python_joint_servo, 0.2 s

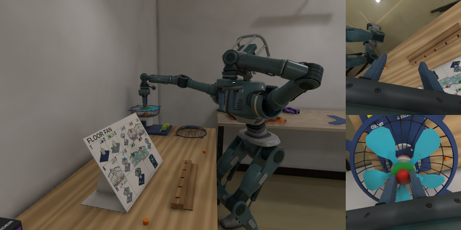R joints 110 46 -114 38 -75 96 24, 556 -514 214, 0 -1 -100, 56 83 0, 28. L joints 152 59 -124 107 -56 102 141, 369 301 331, 0 -1 -100, 99 16 0, 68. Torso joints 299. Base. Camera 913 1059 507, -34 -91 -23, -94 35 0
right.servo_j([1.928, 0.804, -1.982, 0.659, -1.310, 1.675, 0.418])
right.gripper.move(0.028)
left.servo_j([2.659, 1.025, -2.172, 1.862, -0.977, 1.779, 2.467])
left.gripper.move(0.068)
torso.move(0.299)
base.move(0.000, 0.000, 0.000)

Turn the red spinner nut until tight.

right.servo_j([1.929, 0.802, -1.984, 0.660, -1.307, 1.675, 0.614])
right.gripper.move(0.000)
